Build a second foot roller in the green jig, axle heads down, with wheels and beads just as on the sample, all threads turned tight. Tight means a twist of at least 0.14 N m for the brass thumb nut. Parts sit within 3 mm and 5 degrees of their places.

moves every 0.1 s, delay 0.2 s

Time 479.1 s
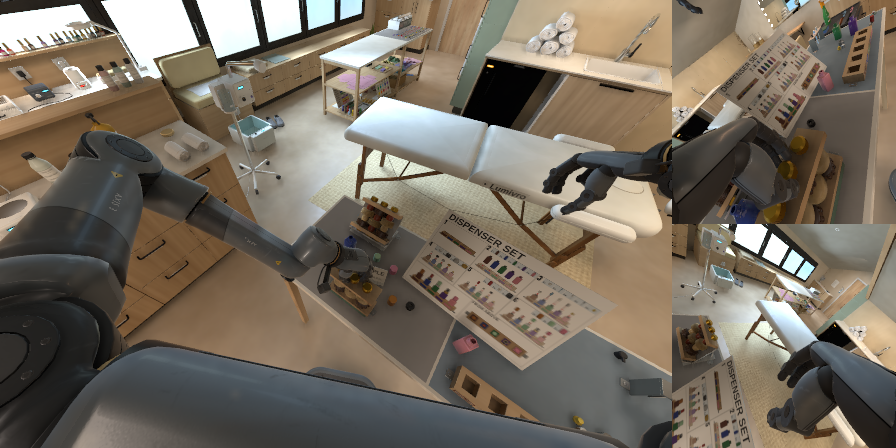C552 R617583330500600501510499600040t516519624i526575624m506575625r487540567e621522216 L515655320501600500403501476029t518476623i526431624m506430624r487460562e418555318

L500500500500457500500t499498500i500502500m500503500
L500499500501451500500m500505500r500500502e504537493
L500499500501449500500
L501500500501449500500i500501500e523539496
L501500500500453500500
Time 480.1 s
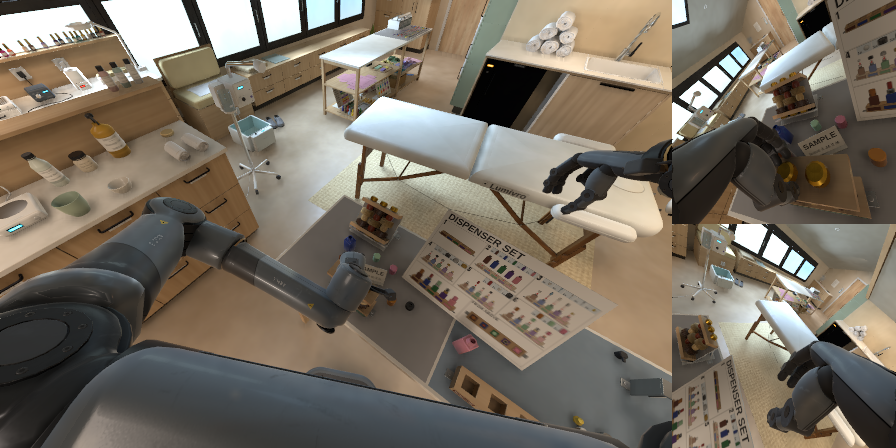C552 R617583330500600501510499600040t516519624i526575624m506575625r487540567e620522217 L514654321501600501489501401033t517478623i526428624m506429624r487460566e425582313

hold
hold
hold
L501500499500501500500t500498500i500501500m500503500
Lt500492500i499507500m500508500
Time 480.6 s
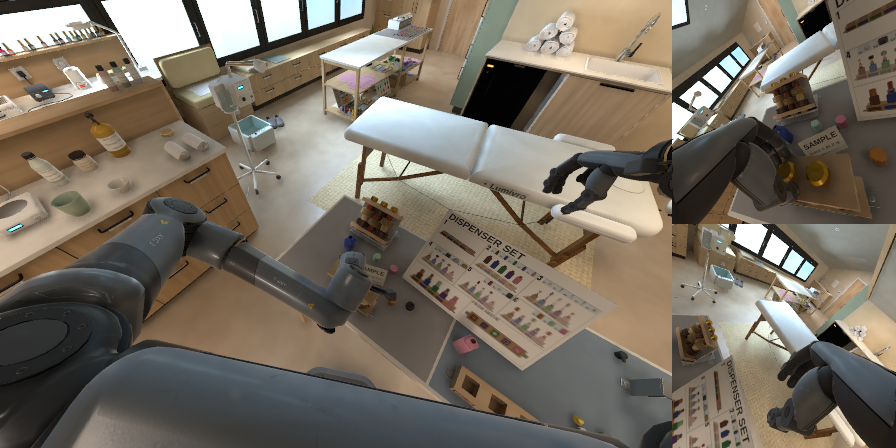C552 R617583330500600501510499600040t516519624i526575624m506575625r487540567e620522216 L515654321501600501489501401033t517478623i526428624m506429624r487460566e425582313

L500500500500501500500t500497500i500503500m500502500
L500500501500502500500t501495499m500502499r500500499
Lt501491498i500502499m500503498r500500497
L500500500500505500500t501490497i500503499m500505498
L500500500500522500500t500495499i500501500m500502500r500500497e487480505
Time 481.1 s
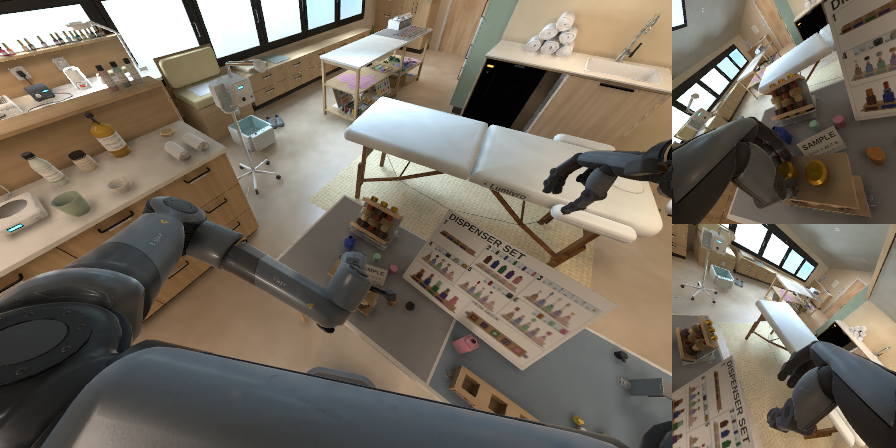C552 R617583330500600501510499600040t516519624i526575624m506575625r487540567e621522217 L515654321501600501486501401024t517473623i525432624m506433624r487460565e425582313

L499500500500541500500t500495499i500502500m500504499r500500497
L498500499500550500500t500494499e476462504
L498500499499552500500t500493498i500503499m500505498r500500497
L499500499499552500500t500491498i500503499m500505498r500500497e493460507
L500500500499548500500t500493499m500504499r500500498
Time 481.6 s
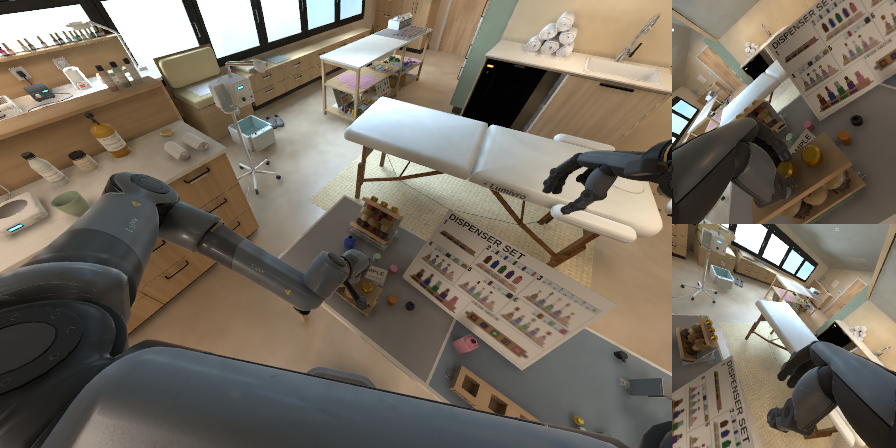C552 R617583330500600501510499600040t516519624i526575624m506575625r487540567e621522217 L515655320500600501418501443022t518472623i525434624m506433624r487460560e417566315

L500500501499530500500t500498500i500501500m500501500r500500501
L500500500499511500500t500501500i500499500m500499500r500500502
L500500499499503500500t500502500i500498500m500498500
L499500499500502500500t500502500i500497500m500497500
L499500500t500502499m500497500
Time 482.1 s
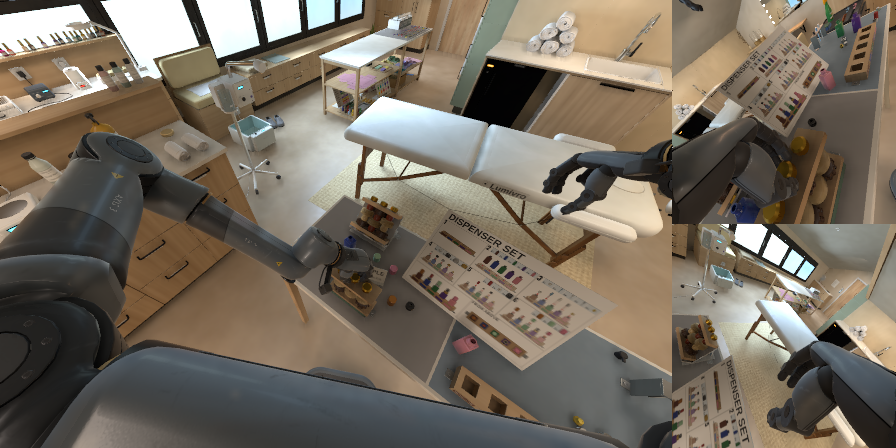C552 R617583330500600501510499600040t516519624i526575624m506575625r487540567e620522216 L515655320500600500403500477025t518474623i525433624m506432624r487460561e418555318

hold
L501500501500496500500t500508500i501493501m500493500r500500502
L501500500500489499500t499508501i501492501r500500504
L500500500500473499500r500500504e491523492
L500500500500457500500t499498500i500503500m500503500r500500504
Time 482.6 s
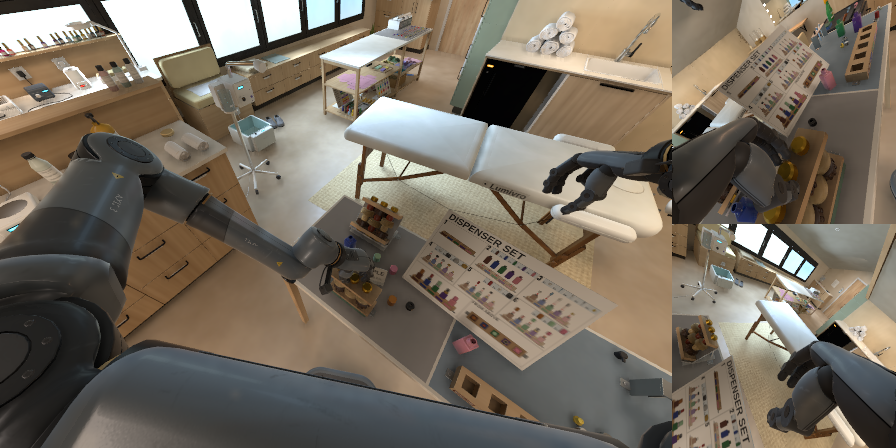C552 R617583330500600501510499600040t516519624i526575624m506575625r487540567e620522216 L515655320501600501406501465041t517482623i526425625m506424624r487460563e417557317

L500499500500451500500t500495500i500503500m500502500e504538492
L500499500501450500500t500490499i500505500m500503500r500500499
L501500501501449500500t500498500i500502500m500502500r500500501e523539495
L502500500501453500500t500497500i500503500r500500501
L501500500501470500500t500503501i500501500
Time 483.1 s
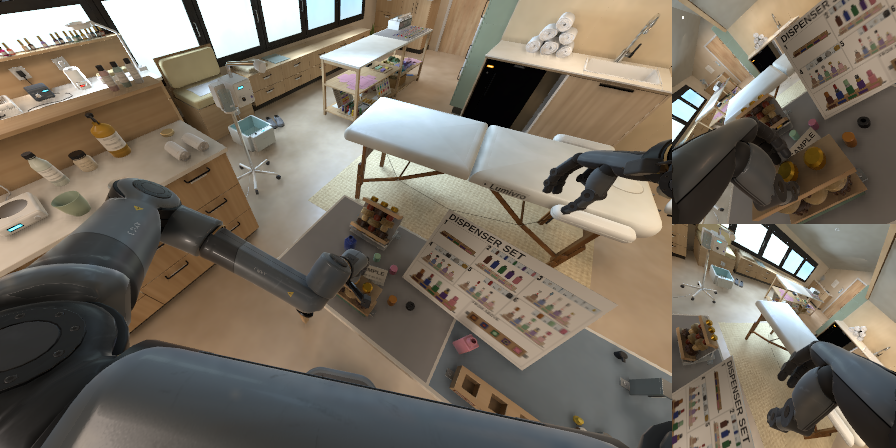C552 R617583330500600501510499600040t516519624i526575624m506575625r487540567e621522217 L515655321501600500463501407032t517476623i526428625m506427624r487460565e421576314

Lt500502500i500499500
Lt500502500i500499500
L499500499
hold
hold
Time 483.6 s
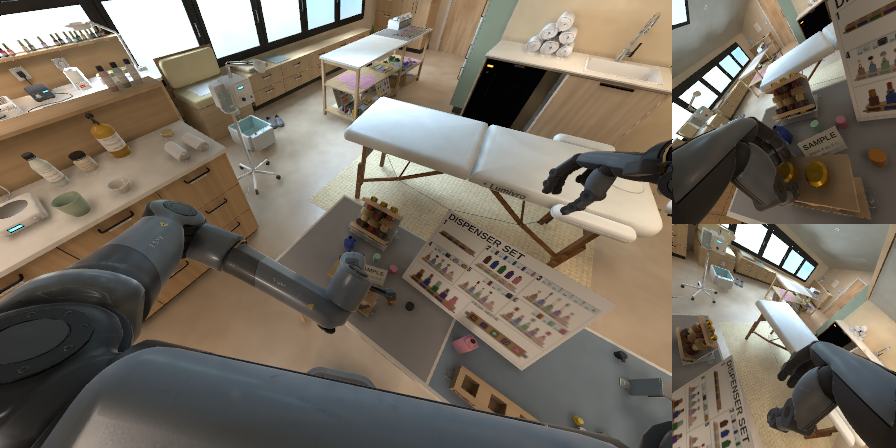C552 R617583330500600501510499600040t516519624i526575624m506575625r487540567e621522217 L515655321501600501488501401033t517478623i526428625m506428624r487460567e425583312

hold
hold
Lt500497500i500503500m500502500
L500500500500501500500t500492500i499509500m500507500
Lt500497500i500501500m500502501
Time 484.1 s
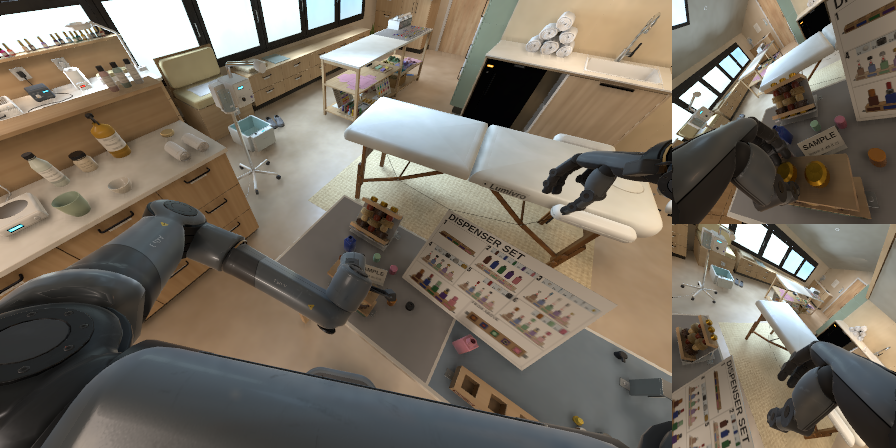C552 R617583330500600501510499600040t516519624i526575624m506575625r487540567e620522217 L515655321501600501488501401033t517478623i526429625m506428624r487460567e425583312

L500500500500501500500t501495499i500502499m500501500r500500499
L500500500500502500500t501492498i500502499m500501499r500500497
L500500500500505500500m500503499
L499499500500522500500t500495499m500502499r500500497e487479506
L499499500500541500500t500497499i500501499r500500497
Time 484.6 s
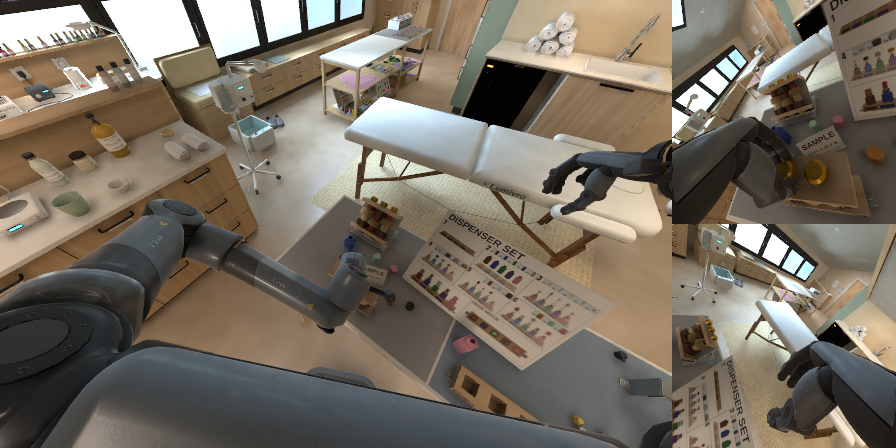C552 R617583330500600501510499600040t516519624i526575624m506575625r487540567e620522217 L515655321501600501483501401022t517472623i525433624m506432624r487460565e424582312

L499500500500550500500t500496499i500502499r500500497e476461505
L499500499500552500500t500494498m500503499r500500497
L498499500499552500500t500493498i500503500r500500497
L499499500499548500500t500494499i500502500r500500498e505460511
L500499501499531500500t500499500i500501500m500501500r500500501
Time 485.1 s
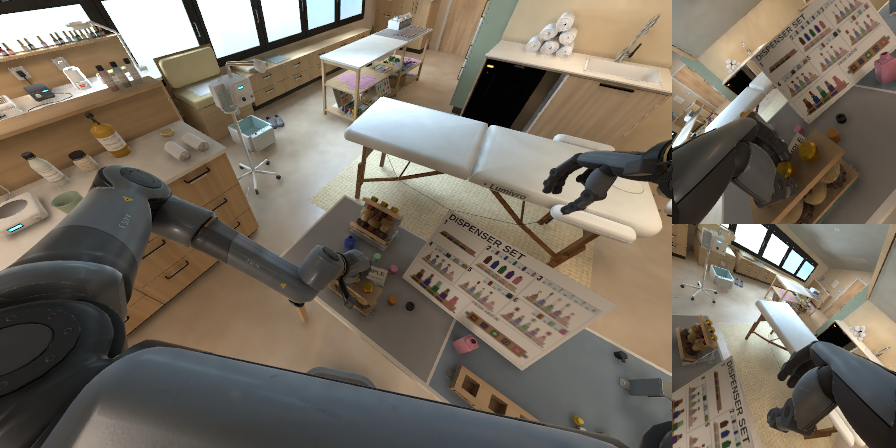C552 R617583330500600501510499600040t516519624i526575624m506575625r487540567e621522217 L515655320500600501409501459021t518471622i525434624m506432624r487460560e416563316

L500499501499512500500t500501500i500499500m500499500
L500499500500503500500t500502500
L499499500500501500500t500502500i500498500m500498500
L499500500500501500500m500498500
Lt500501500i500498500m500498500
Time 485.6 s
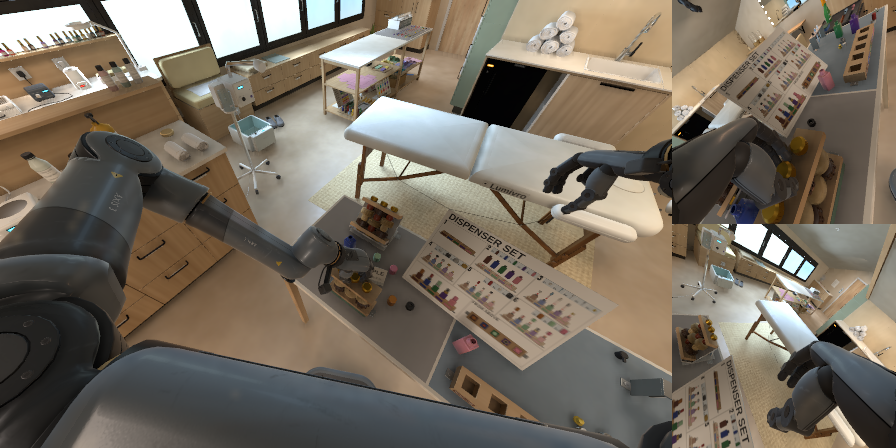C552 R617583330500600501510499600040t516519624i526575624m506575625r487540567e620522216 L515654320500600501403500477025t518474623i525433624m506431624r487460561e418554318

L501500500500496500500t499509500i501492500m500493500r500500502
L501500500500489500500t499511500i501492500r500500504
L501500500500473500500t499510500i501493500r500500504
L500500500500457499500t499498500i500502500m500503500r500500504e493536489
L499500500501450499500t500494500i500501500m500501500r500500502
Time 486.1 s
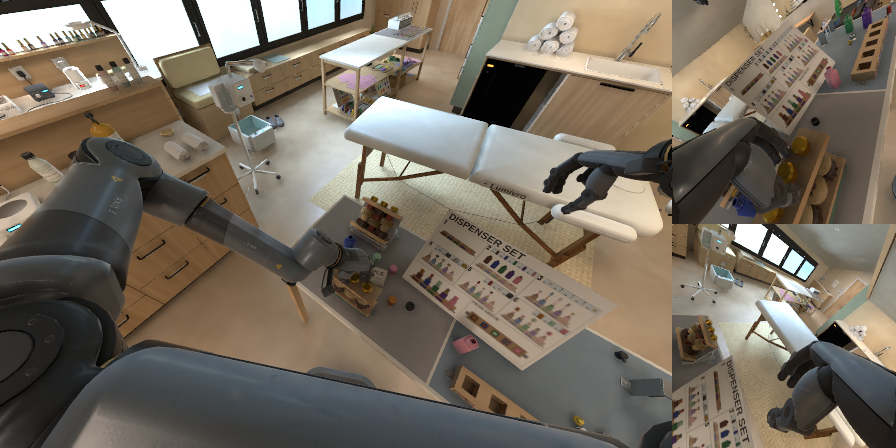C552 R617583330500600501510499600040t516519624i526575624m506575625r487540567e620522216 L515654320500600500409500458043t517483623i526425624m506423624r487460564e415560316

L501499500501450500500t500489500i500504500m500503500r500500499e514539494
L501500500500449500500t500498500m500503500r500500501
L502500501501453500500t500498500i500501500m500502500r500500501e527536495
L501500500501471501500t500502500
L500499499501490501500t500499500
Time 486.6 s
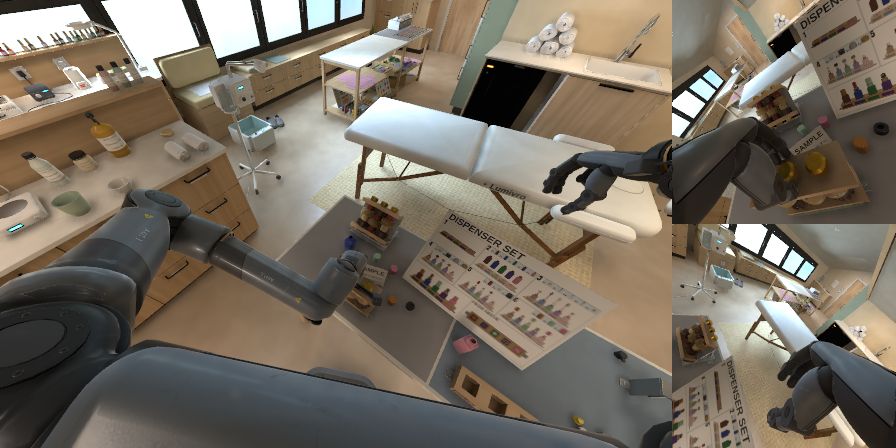C552 R617583330500600501510499600040t516519624i526575624m506575625r487540567e621522217 L515655321502600500479500402032t517477623i526428624m506428624r487460567e423581312

Lt501494499i500503500m500503499r500500498
L499500499t501489498i500505500m500505499r500500497
Lt500501500i500499500m500500501r500500501
Lt499506501i500498500r500500501
Lt499508501r500500502
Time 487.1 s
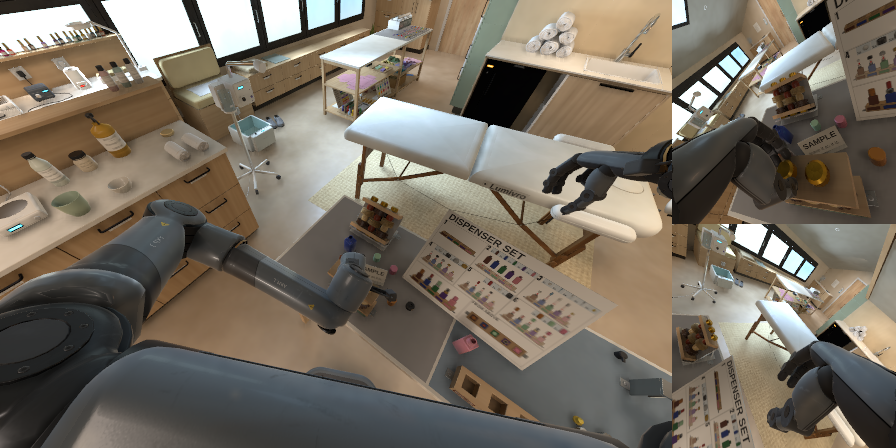C552 R617583330500600501510499600040t516519624i526575624m506575625r487540567e621522217 L515655321501600501488501401024t517472622i526431624m506430624r487460565e426583312

Lt500505501
Lt500501501
hold
Lt500496500i500501501m500504500
L500500500t500493500i499507501m500506500
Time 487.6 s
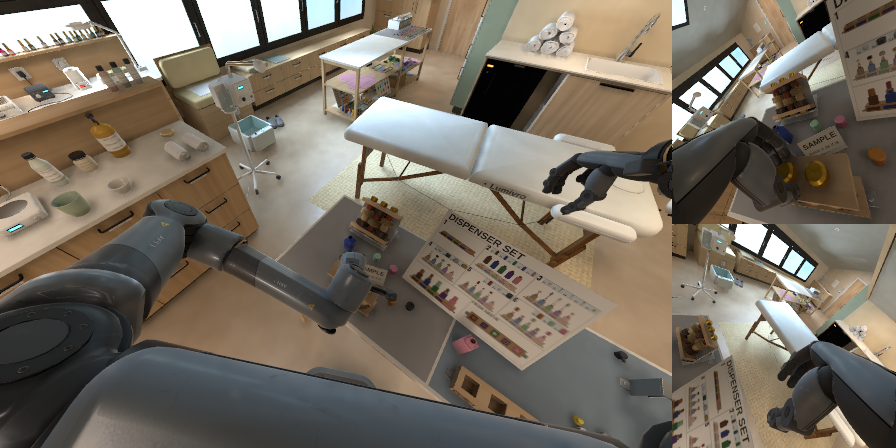C552 R617583330500600501510499600040t516519624i526575624m506575625r487540567e621522216 L515655321501600501488501401034t517479624i526428624m506428625r487460567e425583312

L500500501500501500500t500493499i499511500
Lt500494500i499507500m500506500
L500500500500501500500t500499499i500502499m500501499
L500500500500502500500t501493499i500502499m500503499r500500499
L500500500500505500500t501488497i500505499m500504498r500500497
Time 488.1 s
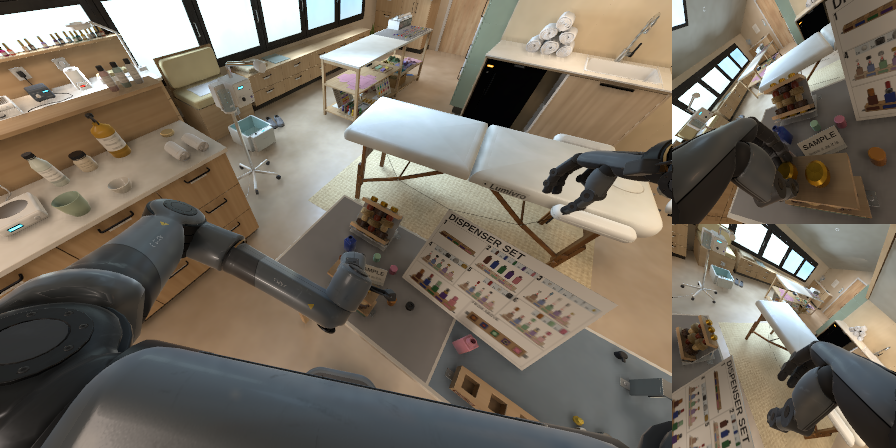C552 R617583330500600501510499600040t516519624i526575624m506575625r487540567e620522217 L515655321501600501487501401023t517475624i525435625m506434625r487460567e425583312

L500500500500522500500t501485496i499506498m500506498
L500500500500541500500i499507498r500500497e476467506
L498500500500550500500i499508498m500508498r500500497
L498500500499552500500m500508497r500500497e482460505
L499500500499552500500r500500497
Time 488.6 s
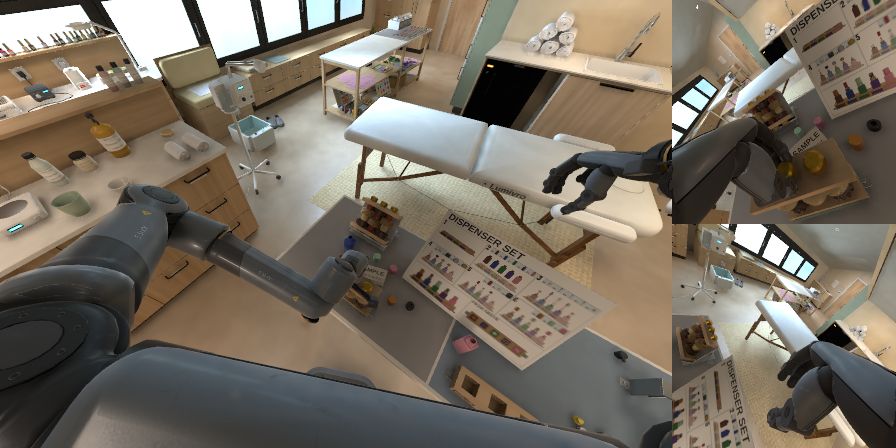C552 R617583330500600501510499600040t516519624i526575624m506575625r487540567e620522217 L515655321500600501439501421021t517472623i525436625m506434625r487460563e417571314

L499500500499549500500t500490498i500505499m500505498e504459511
L499499501499531500500t500496500i500501500m500502500r500500501
L500500501500511500500t501500500i500499500m500499500
L500500500500503500500t500501500i500498500m500498500
L499500500t500501500i500498500m500497500
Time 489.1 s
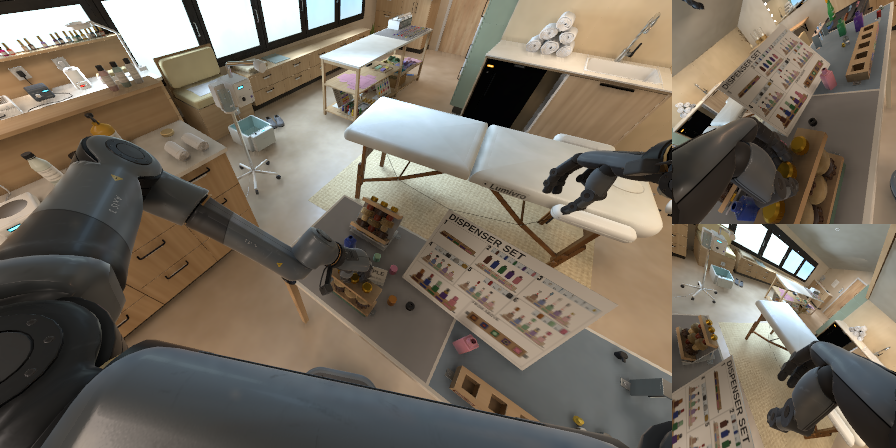C552 R617583330500600501510499600040t516519624i526575624m506575625r487540567e620522216 L515655320500600501403500477023t518474624i525435625m506434625r487460562e417556318

L499500501500501499500t500502500i500497500m500497500
Li500498500
L500500500500496500500t499507500i501492500m500494500r500500502
L501500500500488500500t499509500i501490500m500491500r500500503
L501500500500473500500t500507500r500500503e493521493
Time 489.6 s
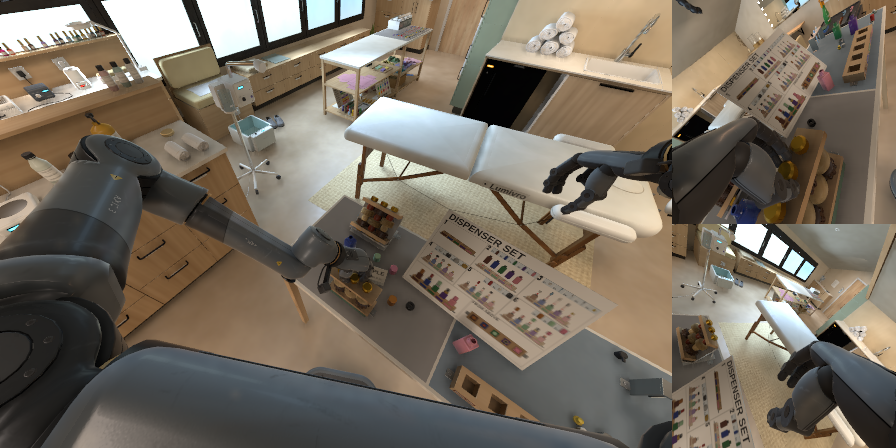C552 R617583330500600501510499600040t516519624i526575624m506575625r487540567e621522216 L515655321501600501403501476030t517477624i525431625m506430625r487460562e417556317

L500500500500458500500t500497500i500501500m500502500r500500503
L500499499500451499500e503538491
L500499500500449500500
L501500501501449500500e524540495
L502501500501453500500
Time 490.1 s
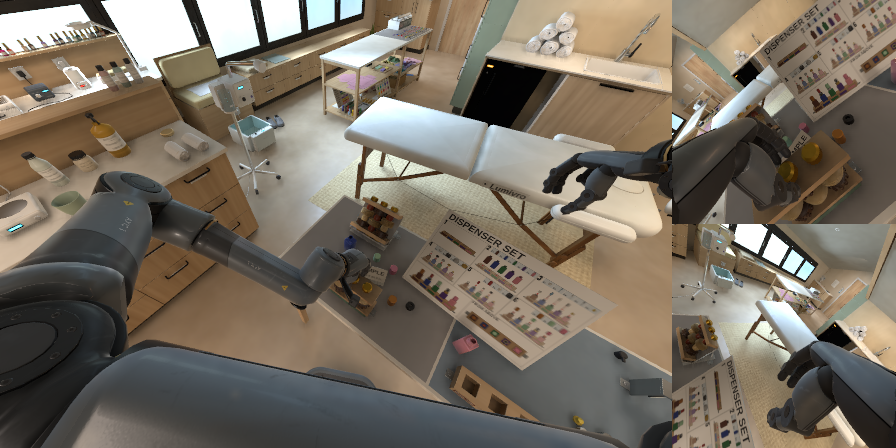C552 R617583330500600501510499600040t516519624i526575624m506575625r487540567e621522217 L515655321501600500446501416034t517478624i526428625m506428625r487460566e418573314

L501500499501471500500
L500500499501490501500
hold
L499500500500500500500
hold
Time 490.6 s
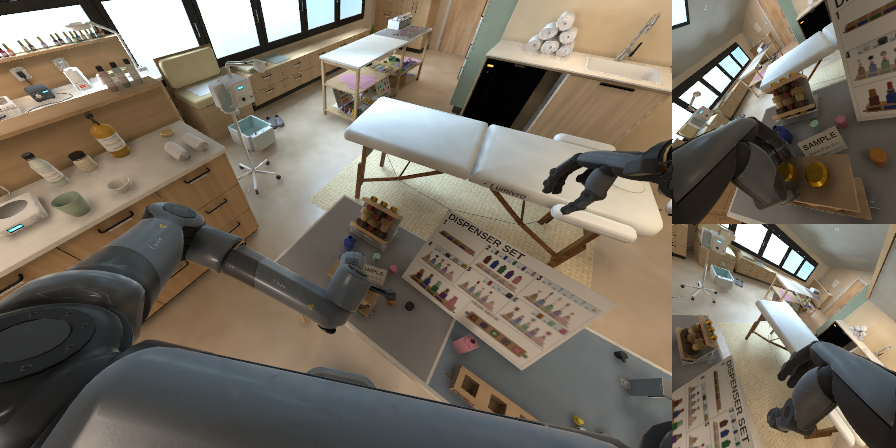C552 R617583330500600501510499600040t516519624i526575624m506575625r487540567e620522217 L515655321501600501488501401033t517478624i526428625m506429625r487460566e424584311

hold
hold
L501499499
hold
hold
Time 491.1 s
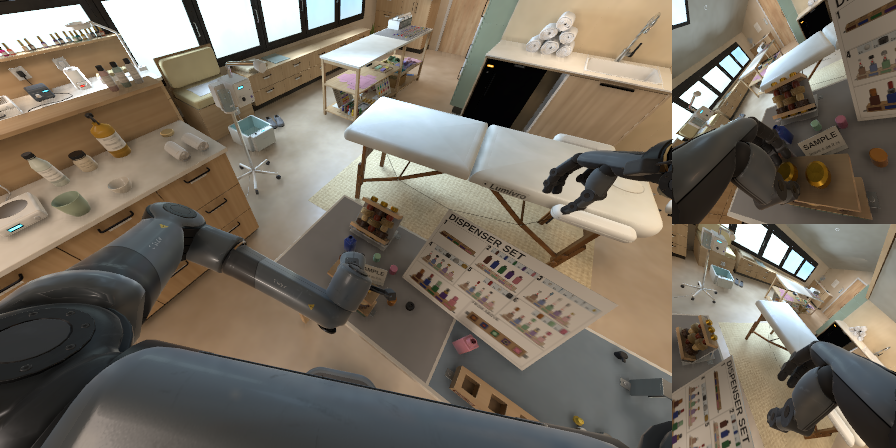C552 R617583330500600501510499600040t516519624i526575624m506575625r487540567e620522216 L515655321501600501488501401033t517478624i526428625m506429625r487460566e424584311

L499500500500501500500t500496500i500505500m500503500
Lt500494500i499507500m500506500
L500500499500501500500
L500500499500502500500t500499500i499507500m500506500
Lt500498499i500502499m500501499
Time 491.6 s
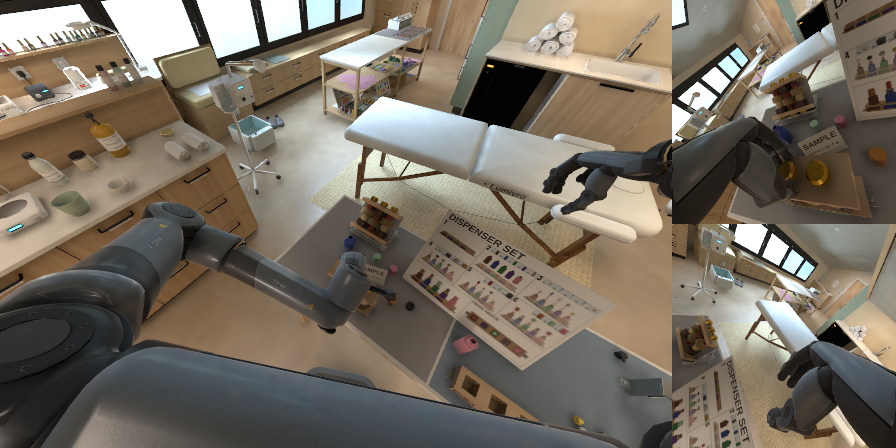C552 R617583330500600501510499600040t516519624i526575624m506575625r487540567e621522216 L515655321501600501487501401024t517474624i525434625m506433625r487460566e424584311

L500500500500505500500t500493498i500504499m500503499
L500501500500522500500t501487497i500505498m500504498r500500497e488480506
L500500500500541500500t501484496i499507498m500506498
L499500499500550500500r500500497e476461505
L499500499500552500500r500500497
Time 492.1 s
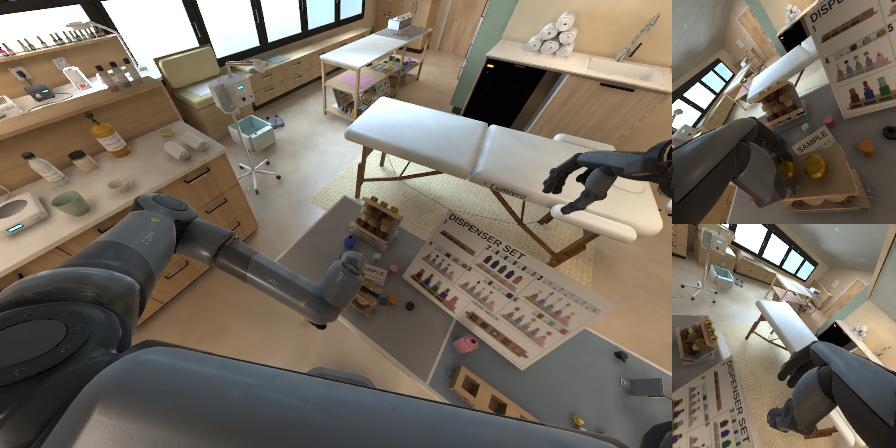C552 R617583330500600501510499600040t516519624i526575624m506575625r487540567e620522217 L515655321501600501455501411021t517472624i525435625m506434625r487460564e419575313

L499500500499552500500t501487497i499507498r500500497e493459508
L499499500499548500500t501490498i500505499m500505499r500500498
L500499501499530500500t500497499i500502499m500502499r500500501
L500499501499512500500t500501500i500499500m500499500r500500502
Li500499500
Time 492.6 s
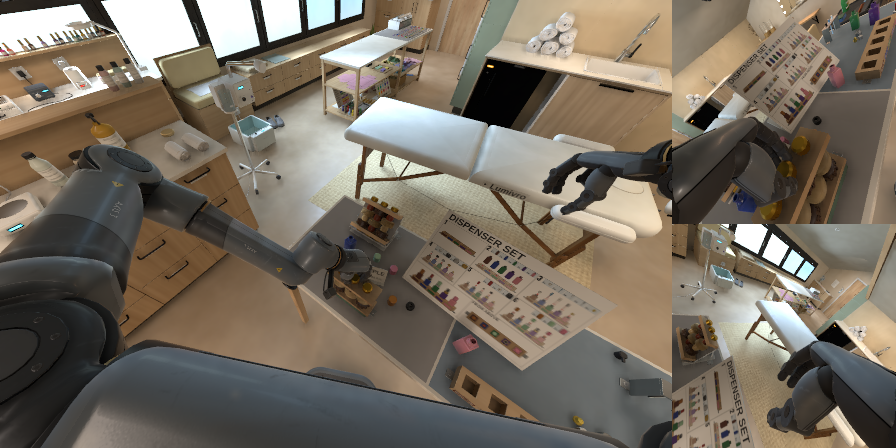C552 R617583330500600501510499600040t516519624i526575624m506575625r487540567e621522216 L515655320500600501403501474021t517473624i525435625m506434625r487460561e417557317

L499499500500501500500t500501500i500498500m500498500
L499500500t500502500i500498500m500497500
L500500500i500498500
L501500500500496500500t500507500i501492500m500493500r500500501
L501500500500489499500t500509500i501490500m500491500r500500502
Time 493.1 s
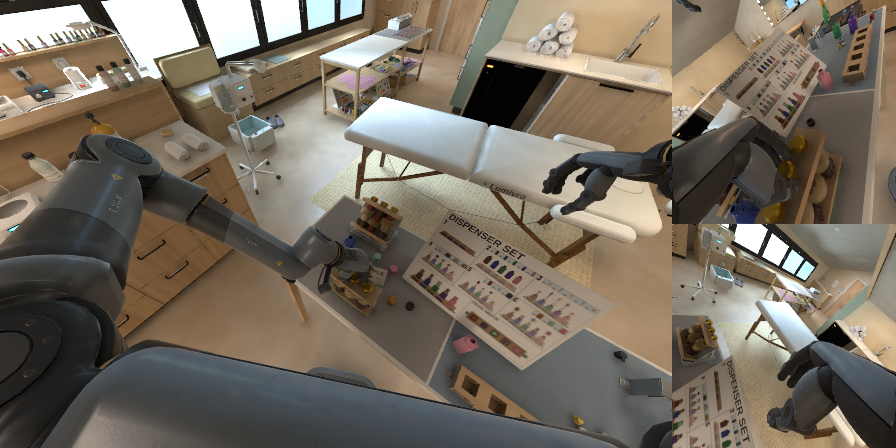C552 R617583330500600501510499600040t516519624i526575624m506575625r487540567e621522217 L515655320500600501403500478027t517475624i525432625m506431625r487460563e418556318

L500500500500473499500m500493500r500500503e490524491
L500500500500457500500t500498500i500502500m500502500
L500499499501451500500m500505500r500500502e504539491
L500499500501450500500
L502500501501449500500e523540495
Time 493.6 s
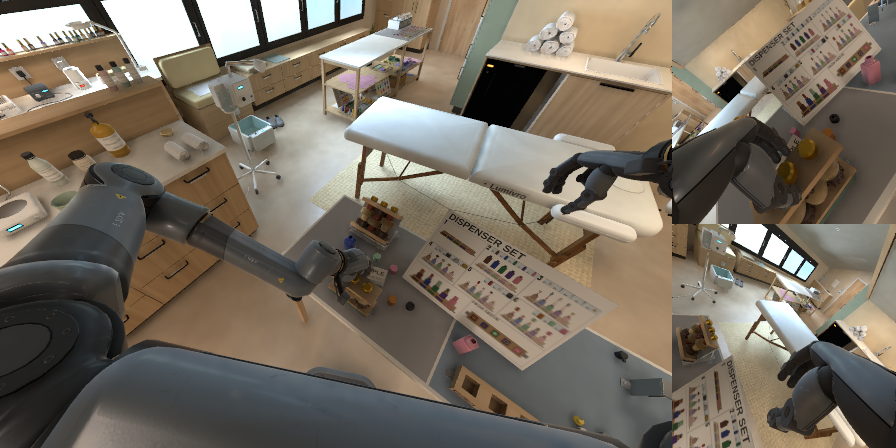C552 R617583330500600501510499600040t516519624i526575624m506575625r487540567e621522217 L515655321501600500438501422035t517479624i526428625m506427625r487460566e416569314

L502501500501452500500
L501500499501471500500
L500500499501490501500
L499500500
L499500500500500500500
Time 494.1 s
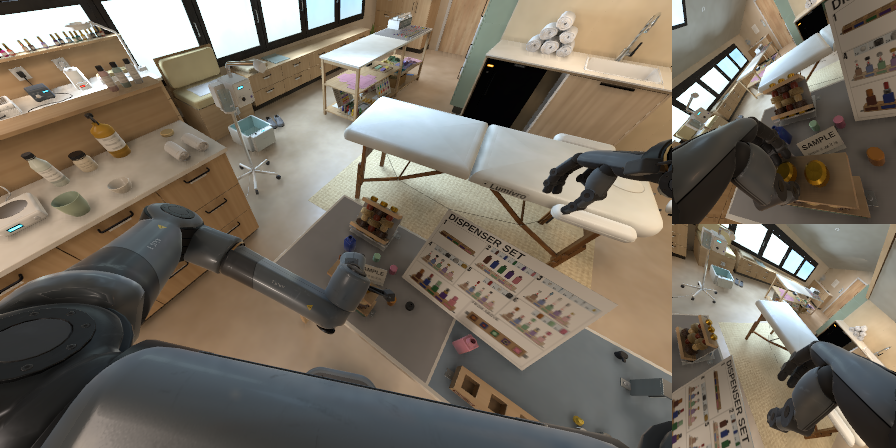C552 R617583330500600501510499600040t516519624i526575624m506575625r487540567e620522216 L514655321501600501488501401033t517478624i526428625m506428625r487460567e424584311

hold
hold
hold
hold
L500499499500501500500t500497500i500504500m500503500
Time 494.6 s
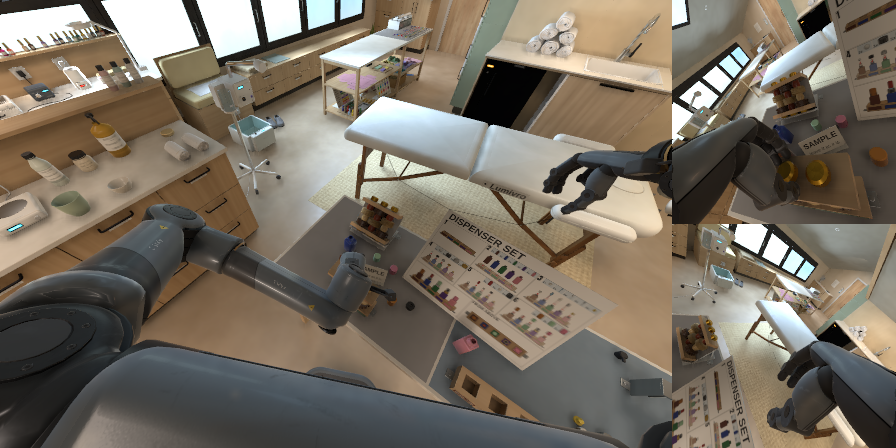C552 R617583330500600501510499600040t516519624i526575624m506575625r487540567e620522216 L515655321501600501488501401033t517478624i526428625m506428625r487460567e424584311

L500499499t500492500i499506500m500509500
L500500500500501500500t500490500m500505500
L500500500500502500500t500495500i499506500m500506500
Lt500498499i500502499m500502499
L500500500500505500500t500494498i500504499m500505498r500500499e498493503
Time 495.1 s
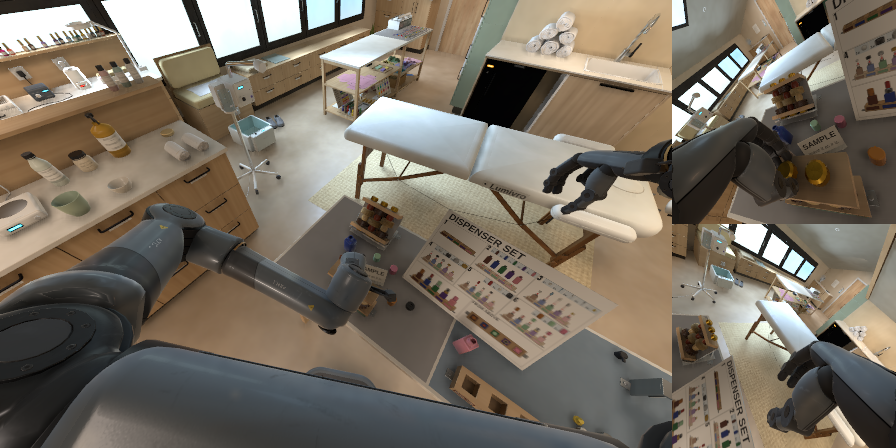C552 R617583330500600501510499600040t516519624i526575624m506575625r487540567e621522217 L515655321501600501486501401023t517473624i525434625m506434625r487460567e424584311

L500500500500522500500t501490497i500504499m500505498r500500497e487479506
L500500500500541500500
L499500500500550500500t501489497i500505499m500506498r500500497e475461505
L499500499499552500500t500489497r500500497
L499500499499552500500t500488497i500506498m500507498r500500497
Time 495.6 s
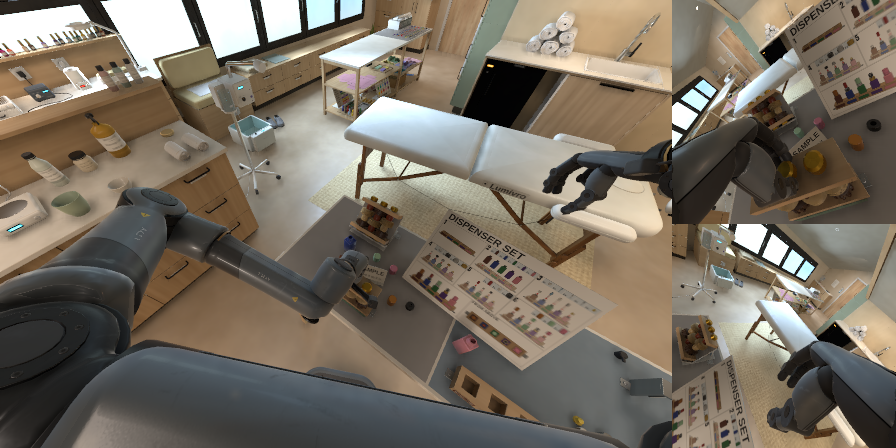C552 R617583330500600501510499600040t516519624i526575624m506575625r487540567e621522217 L515655321500600502431501428021t518472623i525435625m506435625r487460563e417572314

L499500500499548500500t500490498i500505499m500506498e505459512
L500499501499531500500t500497500i500501500m500502500r500500501
L500499501499512500500t500501500i500499500m500499500r500500502
Li500498500m500498500
L499500499500501500500t500501500i500497500m500497500
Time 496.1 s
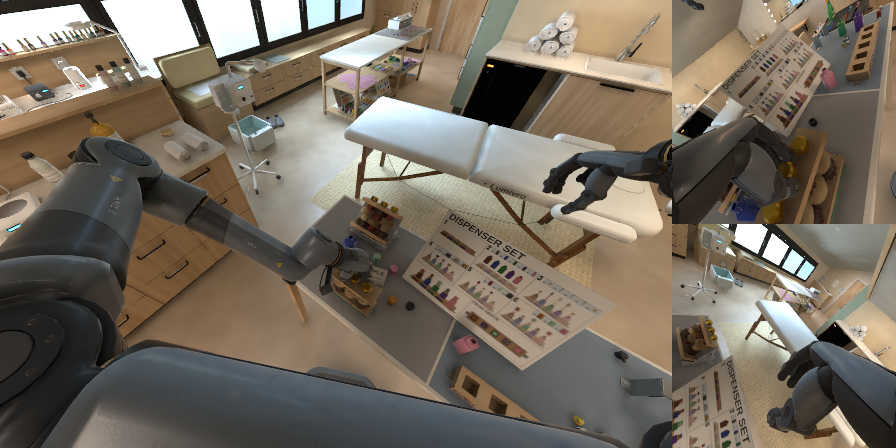C552 R617583330500600501510499600040t516519624i526575624m506575625r487540567e620522216 L515654320500600501403500477023t517474624i525435625m506434625r487460563e417556318

Lt500502500i500497500m500497500
hold
L501500501500496500500t500507500i501492500m500493500r500500501
L501500501500489500500t500508500i501490500m500491500r500500502
L501500500500473500500i501492500r500500503
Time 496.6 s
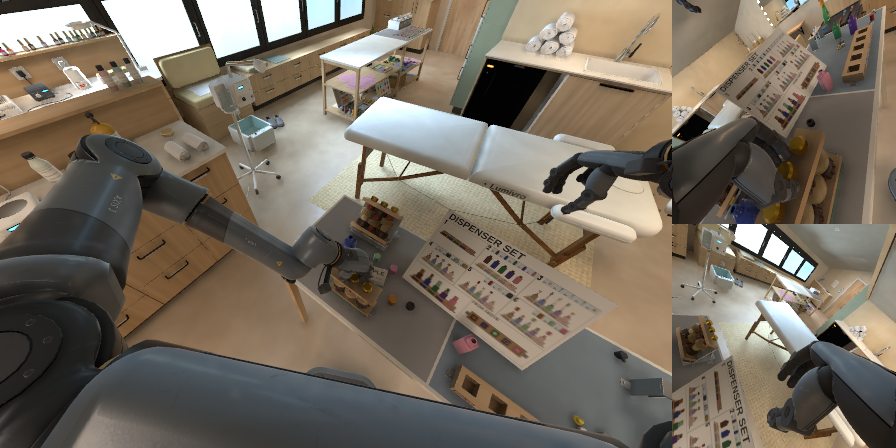C552 R617583330500600501510499600040t516519624i526575624m506575625r487540567e621522216 L515655320500600501403501475031t517477624i526430625m506430625r487460563e417556318

L500500500500458499500t500498500i500502500m500502500e493537488
L499500499501451499500r500500502
L500499500501449500500e514540493
L501499500500449500500i500502500
L502500500501453500500e528537494
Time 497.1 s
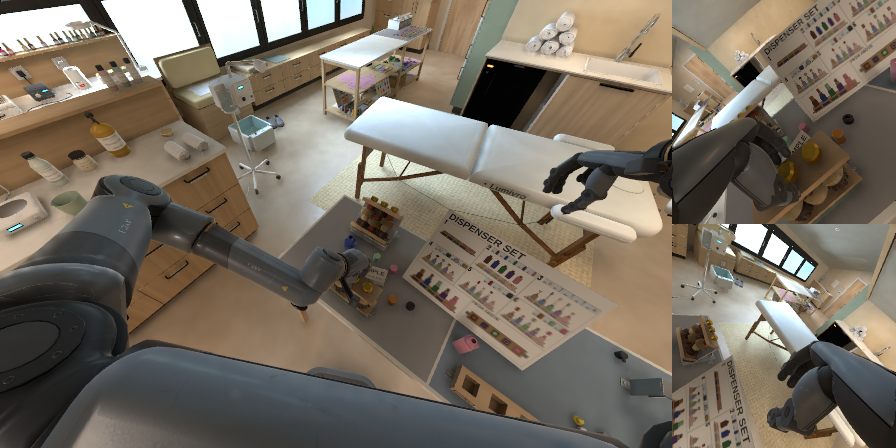C552 R617582330500600501510499600040t516519624i526575624m506575625r487540567e621522217 L515654321501600500454501411034t517478624i526428625m506428625r487460567e417574313

L501501500501471500500
L501500500501490501500
hold
L499499499500500500500
hold
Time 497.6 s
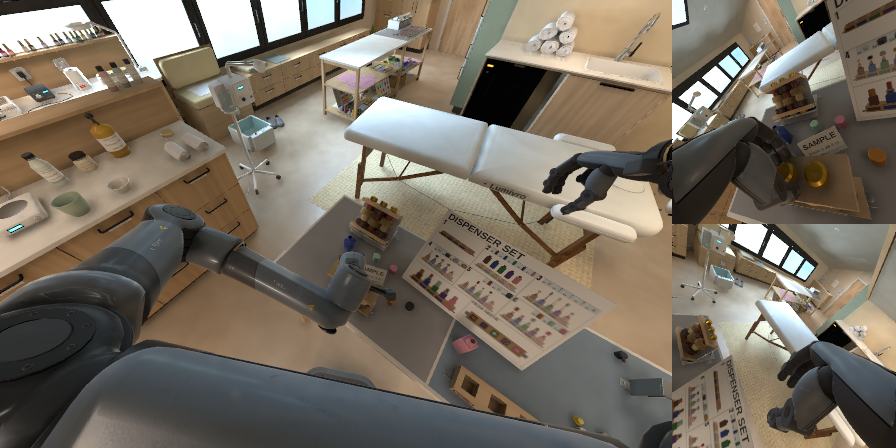C552 R617583330500600501510499600040t516519624i526575624m506575625r487540567e620522217 L515655321501600501488501401034t517478624i526428625m506428625r487460567e424584311

hold
hold
hold
L500501500t500497500i500504500m500504500
L499501500500501500500t500491500i499506500m500509500
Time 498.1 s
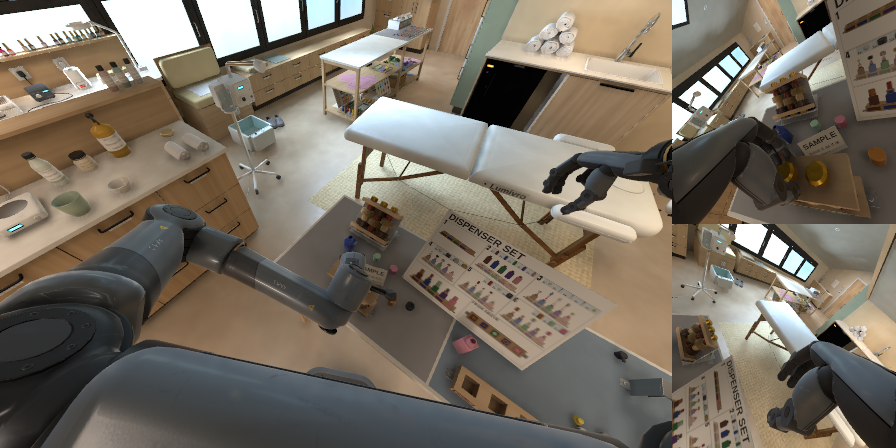C552 R617583330500600501510499600040t516519624i526575624m506575625r487540567e620522216 L515655321501600501488501401034t517478624i526428625m506428625r487460567e424584311

L499500500500502500500t499490500m500506500
Lt500495500i499506500m500506500
L500500500500501500500t500498499i500502500m500502499
L500500500500505500500t500494498i500503499m500505498r500500499
L500500500500523500500t501487496i500504498m500506497r500500497
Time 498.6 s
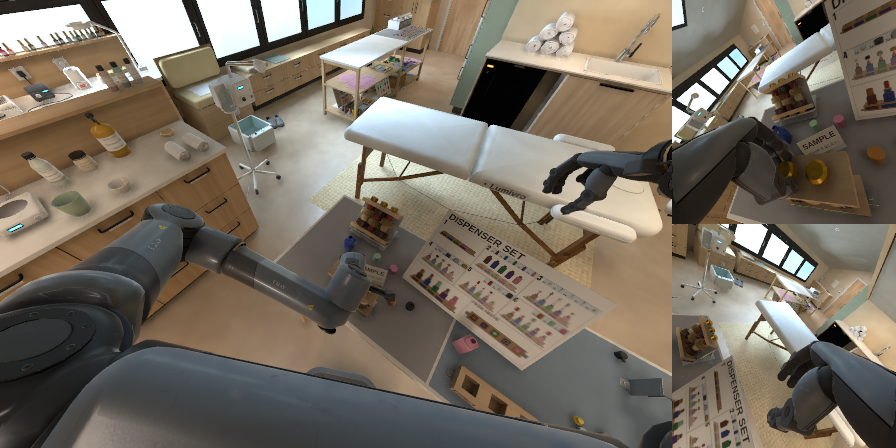C552 R617583330500600501510499600040t516519624i526575624m506575625r487540567e621522217 L515655321501600501486501401023t517474624i525435625m506434626r487460567e424584311

L500500500500541500500t501485496i500506498m500507497e477466507
L499500500500550500500r500500497
L499499499500552500500m500508497r500500497e482458507
L499499499499552500500r500500497
L500499500499548500500t500490497i500504499m500506498
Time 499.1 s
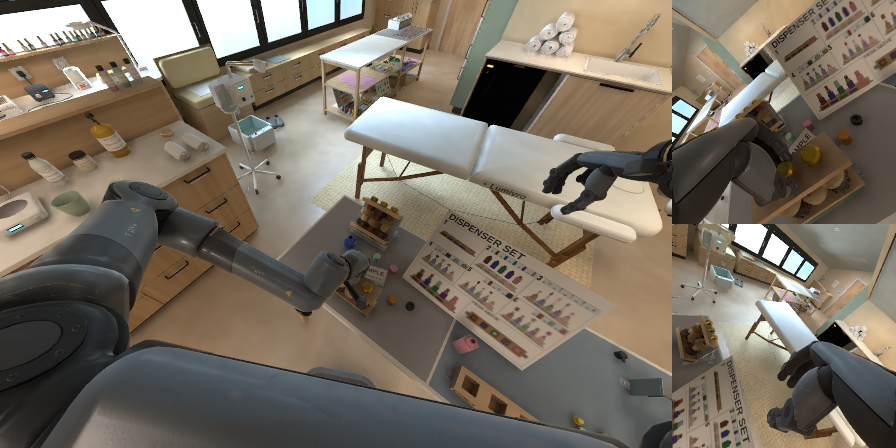C552 R617583330500600501510499600040t516519624i526575624m506575625r487540567e621522217 L515655320500600501424501435020t518472624i525435624m506435625r487460563e415568314

L500499501499530499500t500497499i500501499m500502499r500500501
L500499501500511499500t500501500i500499500m500499500r500500502
L500499500500503500500t500501500
L499499500500502500500t500501500i500498500m500498500
Lt500502500i500497500m500497500
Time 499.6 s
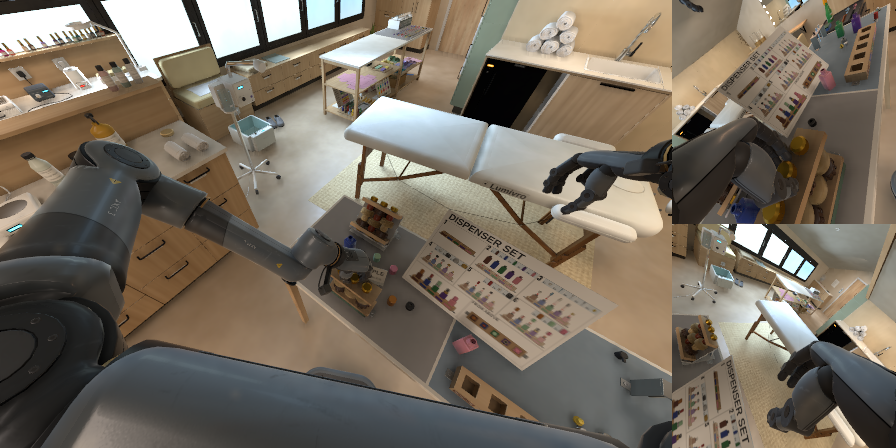C552 R617583330500600501510499600040t516519624i526575624m506575625r487540567e620522216 L515655320501600501403501477024t518474624i525434624m506434625r487460563e416557317

L500500500
L501500500500496500500t500507500i501492501m500492500r500500501
L501500500500488500500t499509500i501491501m500491500r500500503e496508497
L500500500500473500500t499507500i501492500
L500500500500458500500t499498500i500502500m500503500
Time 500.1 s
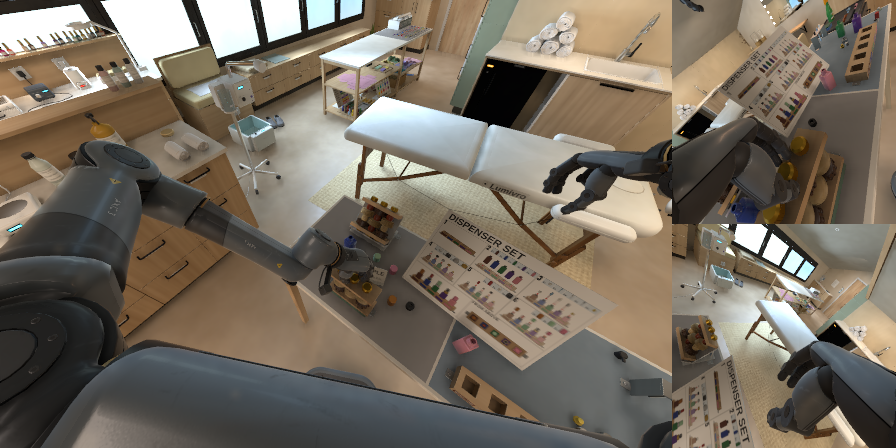C552 R617583330500600501510499600040t516519624i526575624m506575625r487540567e620522216 L515655321501600501406501465040t517482624i526425625m506424625r487460565e416559316

L500500500500451500500r500500501e503540490
L500500500500450499500r500500501
L501500500501450499500e523539494
L501500500501453500500
L501500500501471501500
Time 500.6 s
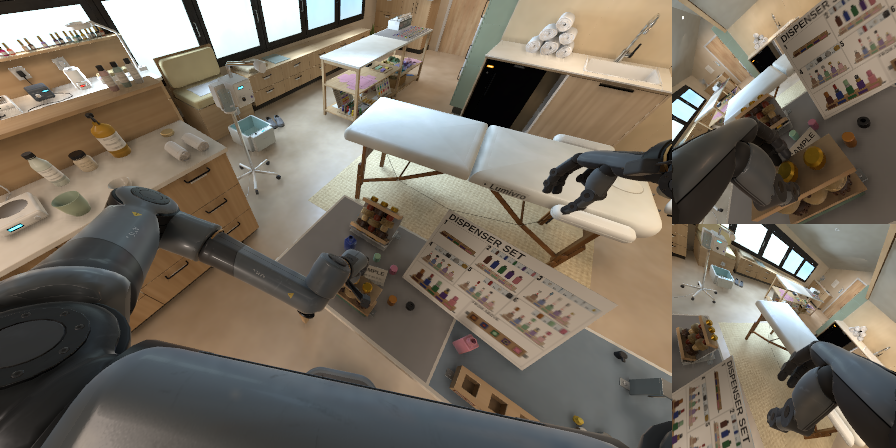C552 R617583330500600501510499600040t516519624i526575624m506575625r487540567e621522217 L515655321502600500463501407033t517478624i526428625m506429625r487460566e419579312

L500500499501489501500
hold
hold
hold
hold
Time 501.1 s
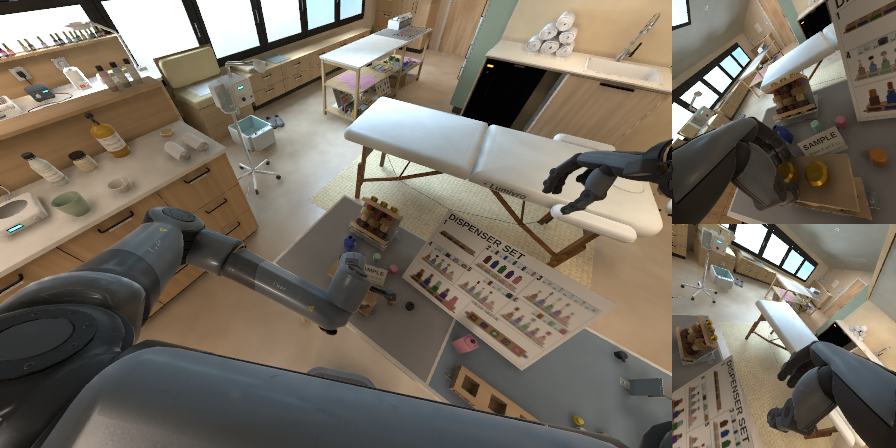C552 R617583330500600501510499600040t516519624i526575624m506575625r487540567e621522217 L515655321501600502489502401033t517478624i526428625m506429625r487460567e424585310

hold
L501500500
hold
Lt500495500i499506500m500506500
L500500500500501500500t500489500
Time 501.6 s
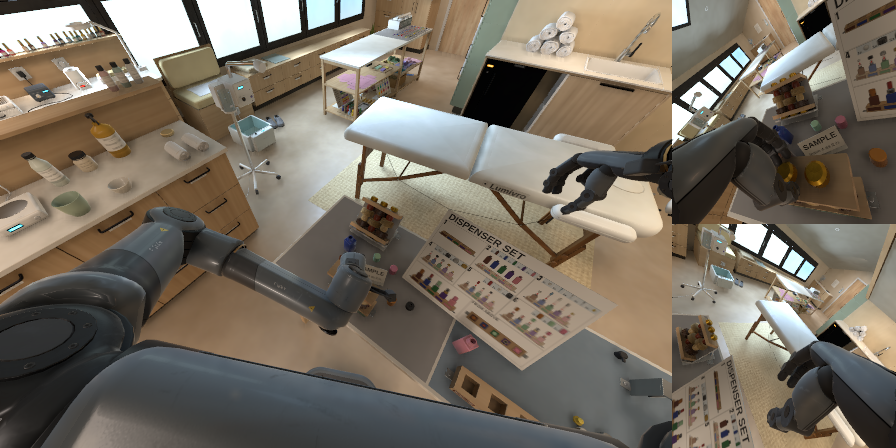C552 R617583330500600501510499600040t516519624i526575624m506575625r487540567e620522217 L515655321501600502488502401033t517478624i526428625m506429625r487460567e424585310

Li499507500m500506500
L500500500500501500500t500501500i499506500
L500500500499502500500t501497498i500503499m500504498
Lt501491497i500504498m500506497r500500497
L500500500500513500500t501489497
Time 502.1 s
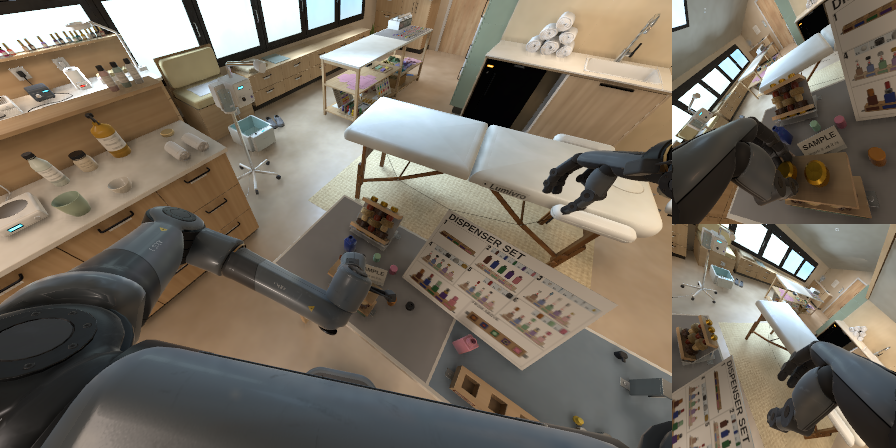C552 R617583330500600501510499600040t516519624i526575624m506575625r487540567e620522217 L515655321501600501486501401023t517475624i525436625m506434625r487460567e424585310

L500500500500533500500t501489498i500503499r500500497e481472507
L500500499500546500500i500504499r500500497
L499499499500551500500t500488497i500505499m500506498r500500497e478460506
L499499499500552500500t500488497r500500497
L499500500499552500500t500487497i500506499m500507498r500500497e500456512
